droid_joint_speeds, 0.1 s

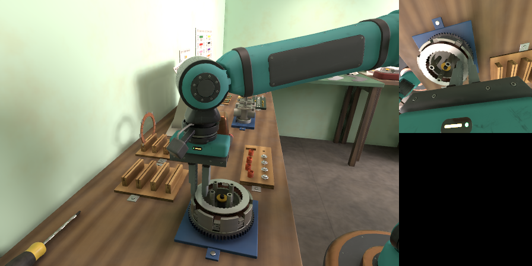R joints -30 11 90 0 79 113, 675 359 68, 0 0 -100, 99 13 0, 12. Camera 532 744 371, 32 -86 -39, -93 -36 1

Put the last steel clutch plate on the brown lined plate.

[-0.01, -0.01, 0.01, -0.01, 0.00, 0.01, 0.78]
